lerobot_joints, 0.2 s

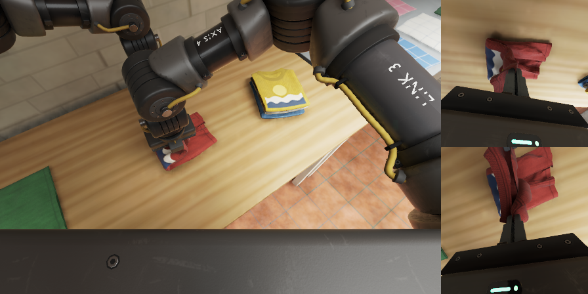R joints 102 -20 -111 98 -65 -9 2, 418 131 137, 26 12 -96, 43 -90 0, 3. L joints 98 21 -112 87 -69 17 1, 547 170 135, -12 -10 -99, 43 -90 4, 2. Torso joints 766. Base. Head 0 60. Camera 117 0 645, 50 0 -87, 0 -100 0
{"right_j1.pos": 101.5, "right_j2.pos": -19.8, "right_j3.pos": -110.7, "right_j4.pos": 97.8, "right_j5.pos": -64.8, "right_j6.pos": -9.4, "right_j7.pos": 1.7, "right_grip.pos": 3, "left_j1.pos": 97.7, "left_j2.pos": 21.4, "left_j3.pos": -112.3, "left_j4.pos": 86.5, "left_j5.pos": -68.5, "left_j6.pos": 17.1, "left_j7.pos": 1.1, "left_grip.pos": 2, "t1.pos": 766.1, "forward.pos": 0.0, "left.pos": 0.0, "turn_left.pos": 0.0, "pan.pos": 0.0, "tilt.pos": 60.3}

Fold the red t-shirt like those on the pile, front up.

{"right_j1.pos": 101.5, "right_j2.pos": -19.7, "right_j3.pos": -110.7, "right_j4.pos": 97.8, "right_j5.pos": -64.8, "right_j6.pos": -9.4, "right_j7.pos": 1.6, "right_grip.pos": 3, "left_j1.pos": 97.5, "left_j2.pos": 21.3, "left_j3.pos": -112.4, "left_j4.pos": 86.4, "left_j5.pos": -68.4, "left_j6.pos": 17.1, "left_j7.pos": 0.9, "left_grip.pos": 3, "t1.pos": 766.0, "forward.pos": 0.0, "left.pos": 0.0, "turn_left.pos": 0.0, "pan.pos": -0.2, "tilt.pos": 60.2}
